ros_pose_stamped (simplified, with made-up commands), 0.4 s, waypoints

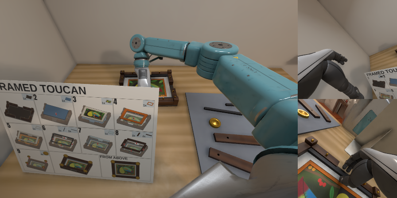R 514 -202 40, -5 -2 -100, -88 48 3, 21, tips 15 29 124, 24 64 125, 7 65 125. L 387 190 483, 31 0 -95, -95 0 -31, 96, tips 15 12 123, 21 -106 124, 4 -106 125. Base. Head -28 49. Camera 180 -36 458, 58 -31 -75, -47 -88 0
right_pose: {position: {x: 0.5137, y: -0.2022, z: 0.0403}, orientation: {x: 0.512, y: -0.859, z: -0.002, w: 0.026}}
right_gripper: {position: 0.0210}
right_thumb: {thumb_x: 0.0151, thumb_y: 0.0285, thumb_z: 0.1244}
right_index: {index_x: 0.0237, index_y: 0.0643, index_z: 0.1252}
right_middle: {middle_x: 0.0066, middle_y: 0.0647, middle_z: 0.1250}
left_pose: {position: {x: 0.3871, y: 0.1902, z: 0.4828}, orientation: {x: -0.697, y: 0.700, z: -0.108, w: 0.111}}
left_gripper: {position: 0.0960}
left_thumb: {thumb_x: 0.0152, thumb_y: 0.0120, thumb_z: 0.1231}
left_index: {index_x: 0.0212, index_y: -0.1056, index_z: 0.1242}
left_middle: {middle_x: 0.0041, middle_y: -0.1062, middle_z: 0.1253}
base: {forward: 0.0000, left: 0.0000, turn_left: 0.000}
head: {pan: -0.487, tilt: 0.855}

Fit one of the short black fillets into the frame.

right_pose: {position: {x: 0.4915, y: -0.2315, z: 0.0764}, orientation: {x: 0.504, y: -0.864, z: -0.003, w: 0.023}}
right_gripper: {position: 0.0213}
right_thumb: {thumb_x: 0.0153, thumb_y: 0.0282, thumb_z: 0.1244}
right_index: {index_x: 0.0237, index_y: 0.0640, index_z: 0.1252}
right_middle: {middle_x: 0.0065, middle_y: 0.0643, middle_z: 0.1249}
left_pose: {position: {x: 0.3870, y: 0.1902, z: 0.4829}, orientation: {x: -0.697, y: 0.700, z: -0.108, w: 0.111}}
